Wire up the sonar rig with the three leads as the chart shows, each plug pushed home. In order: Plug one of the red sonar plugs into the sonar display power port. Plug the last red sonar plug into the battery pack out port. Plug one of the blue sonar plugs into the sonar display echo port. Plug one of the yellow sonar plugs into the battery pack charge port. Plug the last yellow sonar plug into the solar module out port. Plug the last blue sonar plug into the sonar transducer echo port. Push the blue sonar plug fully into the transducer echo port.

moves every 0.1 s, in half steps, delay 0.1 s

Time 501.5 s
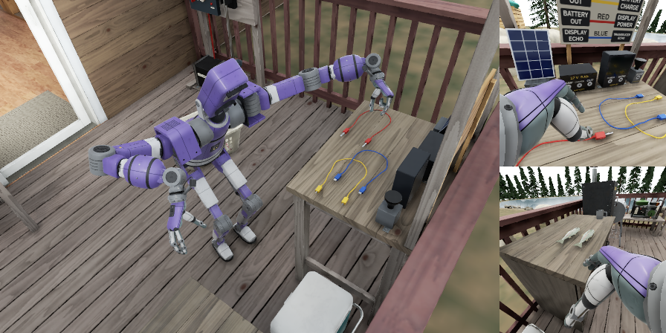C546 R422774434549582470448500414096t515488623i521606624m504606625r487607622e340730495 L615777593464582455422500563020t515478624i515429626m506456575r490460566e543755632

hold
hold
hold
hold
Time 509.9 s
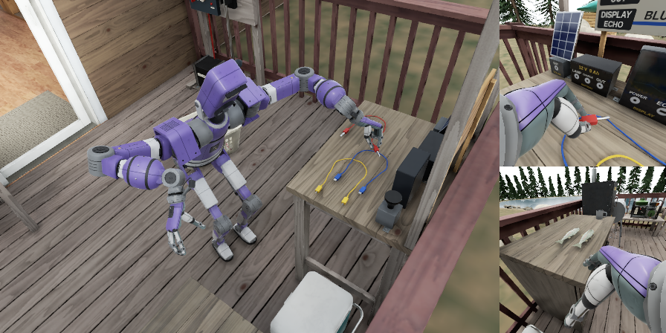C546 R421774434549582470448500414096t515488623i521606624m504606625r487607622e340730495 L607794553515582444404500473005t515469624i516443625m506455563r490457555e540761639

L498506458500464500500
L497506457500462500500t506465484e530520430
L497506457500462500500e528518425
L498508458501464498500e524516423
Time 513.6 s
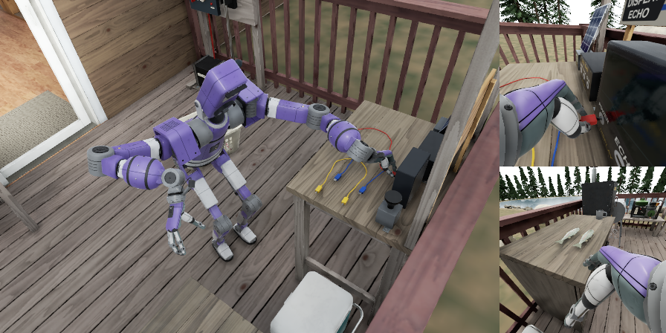C546 R421774434549582470448500414096t515488623i521606624m504606625r487607622e340730495 L618799520547582467443500418005t514469624i516443625m506455562r490457555e547769581

hold
L504502495t508463482i508535480
L509500493t508461480i508537478
L514500487498496499500
L520500478498492499500
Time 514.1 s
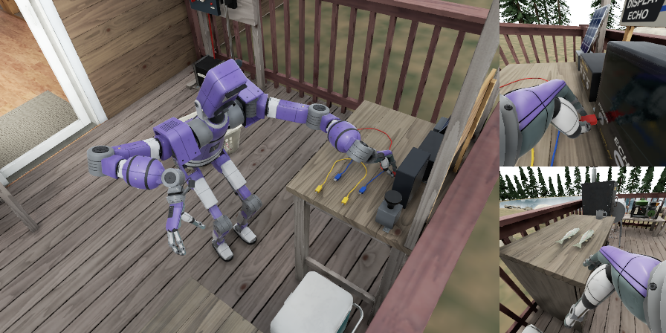C546 R421774435549582470448500414096t515488623i521606624m504606625r487607622e340730495 L618799520547582468444500417004t514468624i516442625m506455562r490457555e546768579

L525502472499494497500t507462481i509539476
L520504478501496498500
L510502487
hold
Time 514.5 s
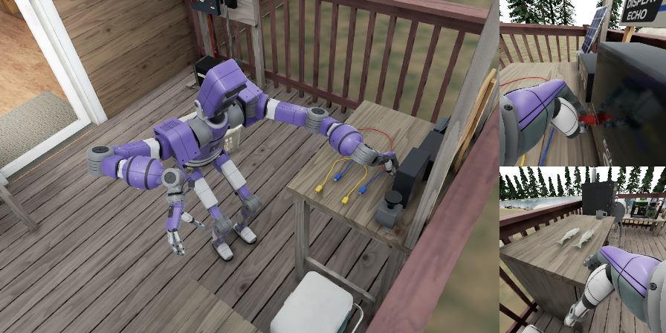C546 R421774435549582470448500414096t515488623i521606624m504606625r487607622e340730495 L621799517549582470448500415003t510467623i516441626m506455562r490457555e544767572

hold
L506502496t507472488i506532484
L503500499500500500500t503490497i502512496
L503500499t500501500i500499500
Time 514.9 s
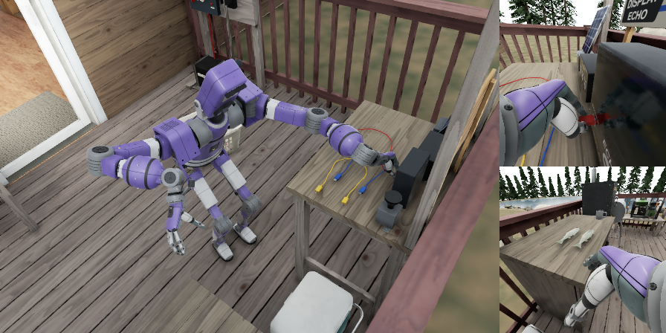C546 R421774434549582470448500414096t515488623i521606624m504606625r487607622e340730495 L621799517549582470448500415004t510467623i516442626m506455562r490457555e544767573

Li500499500
Lt500501500i500498500
Lt501502500i500498500
L500500500t501505500i499494499m500500502r500501502
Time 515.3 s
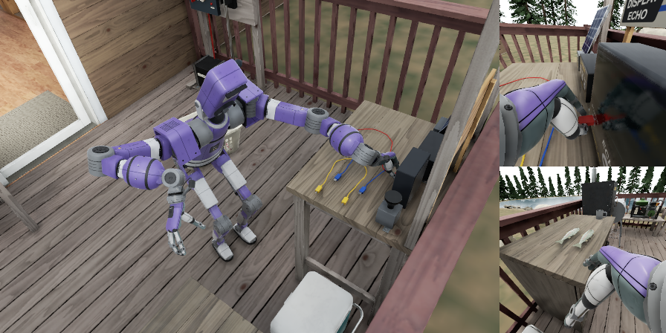C546 R421774434549582470448500414096t515488623i521606624m504606625r487607622e340730495 L621798517549582470448500414008t509470623i516439626m506455562r490457555e544767572

Lt504511500i499490499r500501505
Lt504508501m500501507r500501505
Lt504503501i500495500m500503506r500501505
Lm500501508r500501505
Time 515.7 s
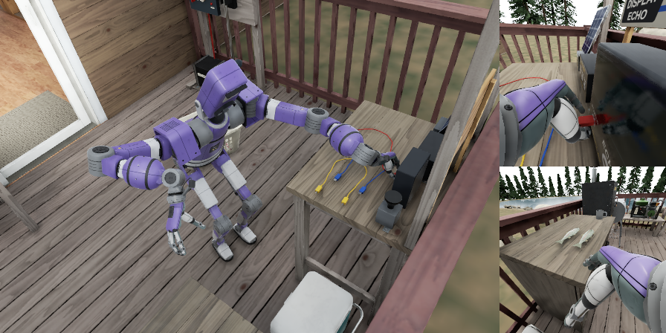C546 R421774434549582470448500414096t515488623i521606624m504606625r487607622e340730495 L621798517549582470448500415021t513479624i515429625m506456567r490458560e544767573

L494490504m500501504r500501504
L486476512r500501503
L475458522500504500500t501500500m500499502r500501502
L466448529500510500500
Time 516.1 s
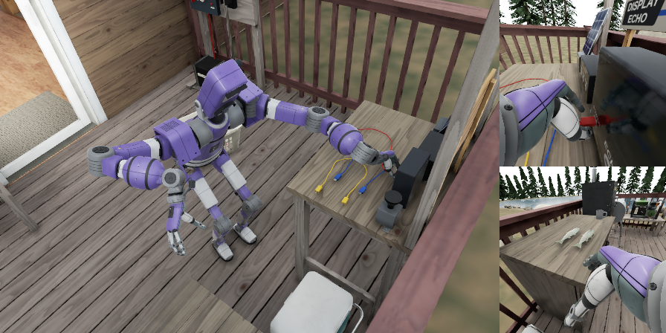C546 R421774434549582470448500414096t515488623i521606624m504606625r487607622e340730495 L619795518549582470448500415019t514477624i515428625m507457573r490459565e546766578

L467456531500518500500
L471472531499530502500
L477486529499536502500e510498587
L482494527500538500500e506494583
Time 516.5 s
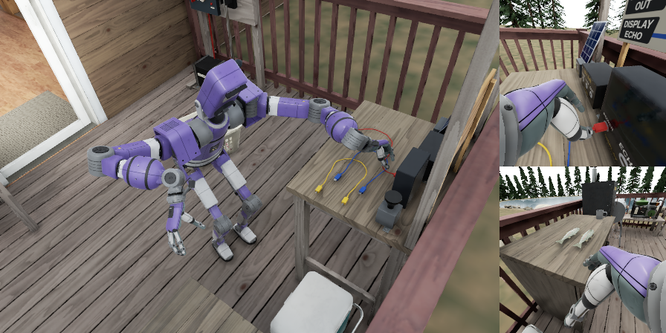C546 R421774434549582470448500414096t515488623i521606624m504606625r487607622e340730495 L612787525543582462434500425020t515478624i515428625m507456574r490460566e549766595

L483496525500538500500
L481496524499538502500
L483494525499538502500
L483494525500538500500
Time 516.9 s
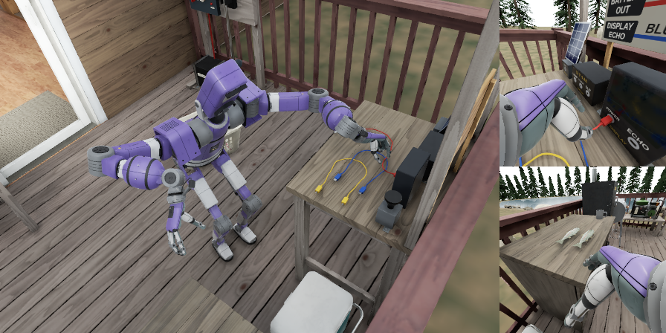C546 R421774434549582470448500414096t515488623i521606624m504606625r487607622e340730495 L607786530531582451416500446020t515478624i515428625m507456574r490460566e549765612

L483496523500538500500
L483496523499538502500
L483494523499538502500
L483494523500538500500
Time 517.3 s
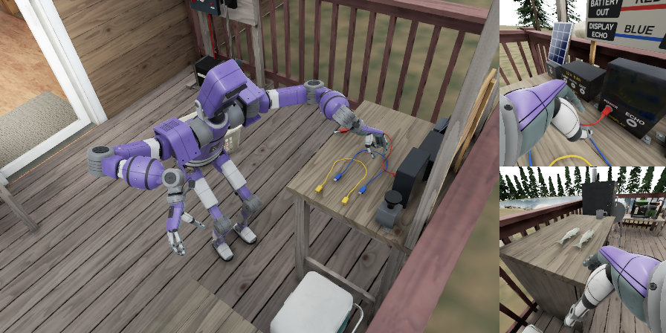C546 R421774434549582470448500414096t515488623i521606624m504606625r487607622e340730495 L603785535516582445404500472020t515478624i515428625m507456574r490460566e546763625

L483494523500538500500
L482496523500538500500
L483496523500538500500
L483496523500538500500
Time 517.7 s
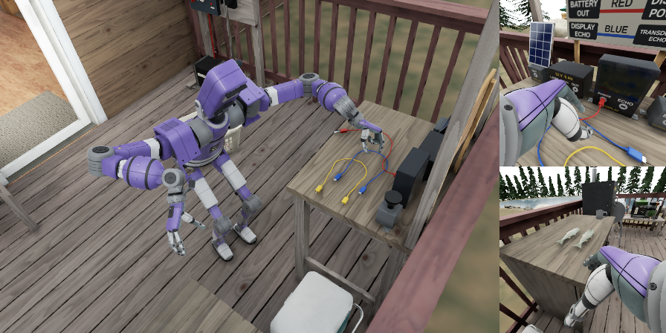C546 R421774434549582470448500414096t515488623i521606624m504606625r487607622e340730495 L599784540500582443400501501020t515478624i515428625m507456574r490460566e542761636

L483496523499538502500
L484494522499538502500
L484494522500538500500
L482496521500538500500
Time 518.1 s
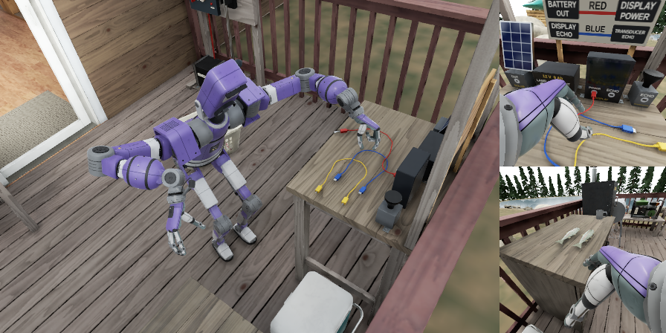C546 R421774434549582470448500414096t515488623i521606624m504606625r487607622e340730495 L594782545484582445404500529020t515478624i515428625m507456574r490460566e539759641

L482496523500538500500
L482496521500538500500
L483496519502538501500
L482496521502538501500
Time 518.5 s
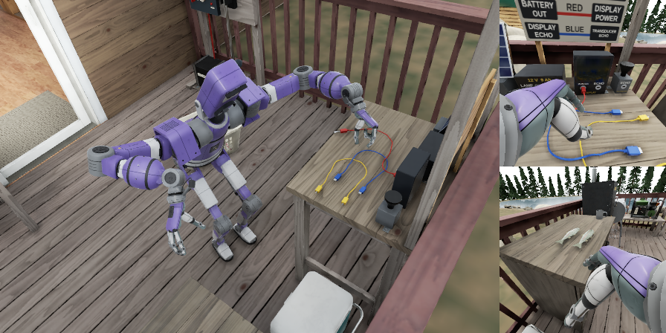C546 R421774434549582470448500414096t515488623i521606624m504606625r487607622e340730495 L590782550469582452416501555020t515478624i515428625m507456574r490460566e538758643

L481496520500538500500
L481496520500538500500
L481496518500538500500
L483496519500538500500
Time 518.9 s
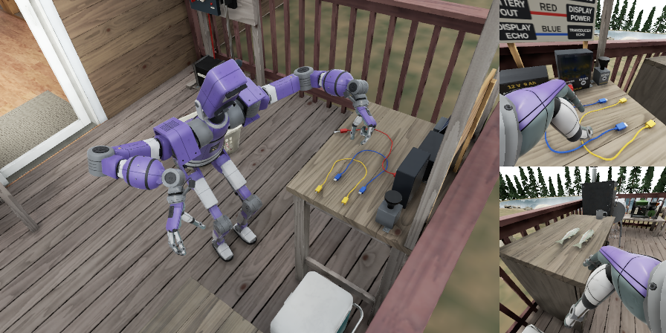C546 R421774434549582470448500414096t515488623i521606624m504606625r487607622e340730495 L585781554457582463435500576020t515478624i515428625m507456574r490460566e539759641

L481496520500538500500
L481494518502538501500
L481494518502538501500e516500474
L481496518502538501500
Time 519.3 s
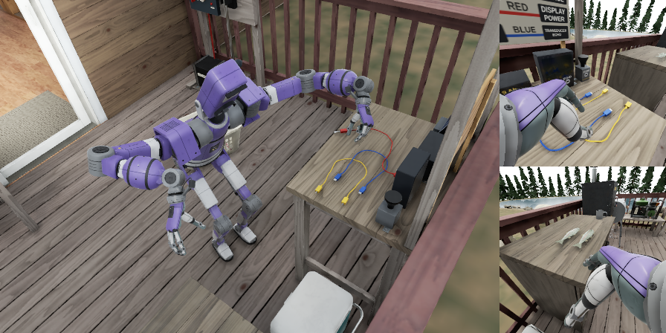C546 R421774434549582470448500414096t515488623i521606624m504606625r487607622e340730495 L581779559448582477459500591020t515478624i515428625m507456574r490460566e542760636

L481496520500538500500
L481498520500538500500
L482496516502534501500
L483496514502532501500
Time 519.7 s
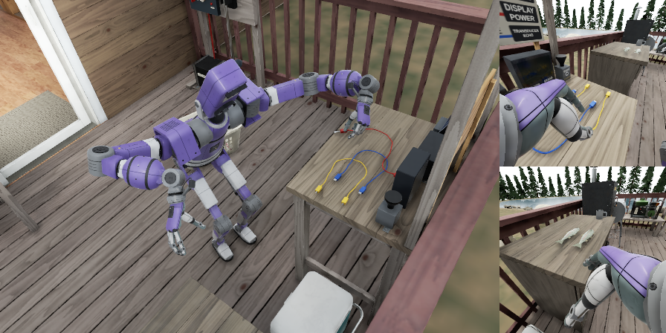C546 R421774434549582470448500414096t515488623i521606624m504606625r487607622e340730495 L577779564444582492486501599020t515478624i515428625m507456574r490460566e544760630

L486496512500526500500
L490498509500520500500
L493498506502512501500
hold
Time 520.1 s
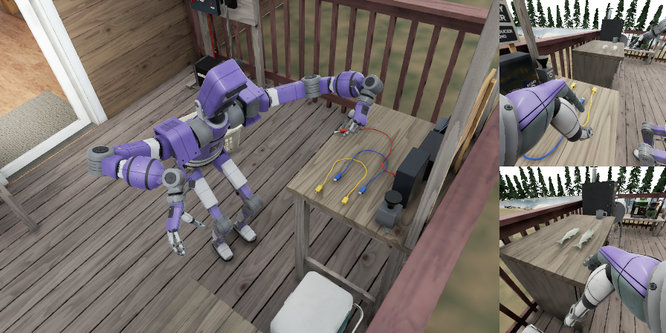C546 R421774434549582470448500414096t515488623i521606624m504606625r487607622e340730495 L574778567443582502504500600020t515478624i515428625m507456574r490460566e546761626

hold
hold
B502503505
B506509517
B511518532
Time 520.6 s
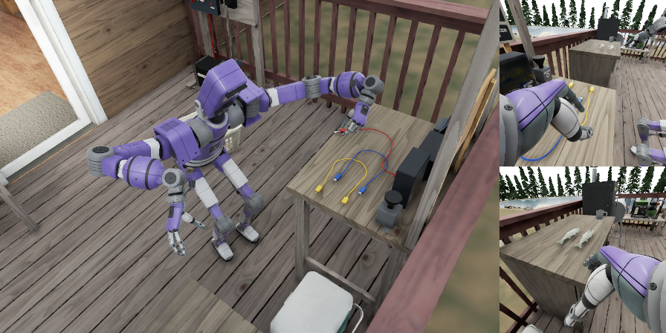C546 R424774434550582471449500414096t515488623i521606624m504606625r487607622e343730493 L574778569443582503504500600020t515478624i515428625m507456574r490460566e547760629

L506504502 B516525545
B518529550
B517528549
B514523541
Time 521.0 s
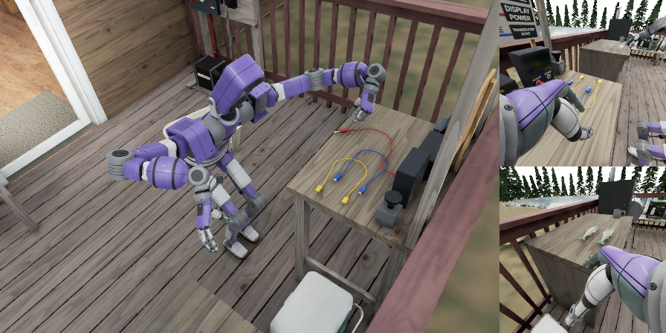C546 R458774438553582478461500408096t515488623i521606624m504606625r487607622e371730485 L589778592443582495490500600020t515478624i515428625m507456574r490460566e553760648

B510516530
B504507513
hold
hold
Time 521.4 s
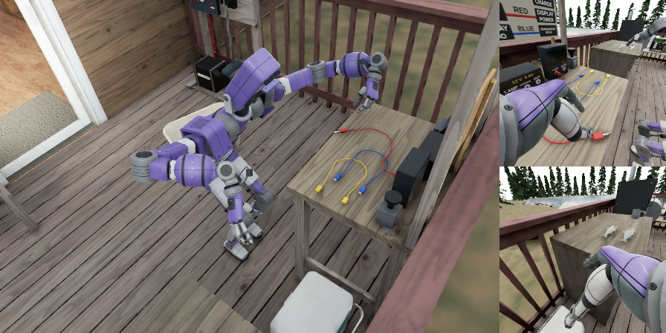C546 R476774442554582481468500405096t515488623i521606624m504606625r487607622e382730483 L595778605443582490483500599020t515478624i515428625m507456574r490460566e555761656

hold
hold
hold
hold
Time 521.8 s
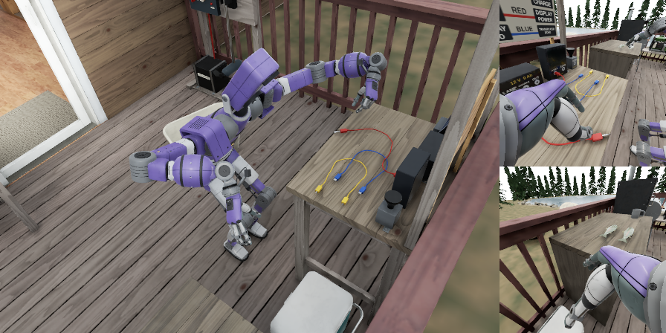C546 R474774442554582481468500405096t515488623i521606624m504606625r487607622e381730483 L595778605444582491483500599020t515478624i515428625m507456574r490460566e554761656

L500514500
L499530502
L501546503
L501554503
